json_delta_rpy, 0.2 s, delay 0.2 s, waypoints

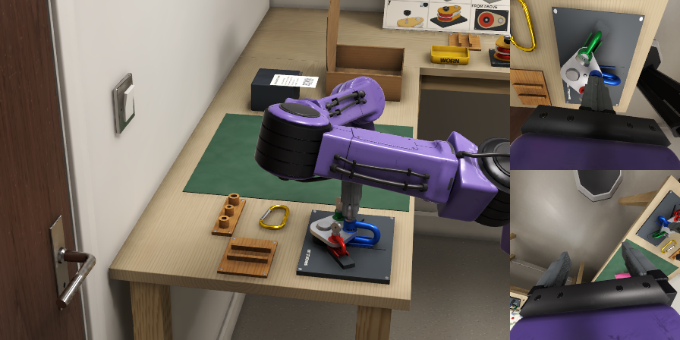R 345 -99 352, 0 0 -100, 0 100 0, 94. L 420 244 83, 0 0 -100, -71 -71 0, 4. Camera -700 1032 839, 79 -42 -45, -47 -88 0

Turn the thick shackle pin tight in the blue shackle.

{"right": {"position": {"x": 0.2, "y": -0.2, "z": 0.0}}, "left": {"position": {"x": 0.2, "y": -0.1, "z": 0.3}, "rotation": {"roll": -0.2, "pitch": -0.1, "yaw": -2.7}, "grip": 0.37}}
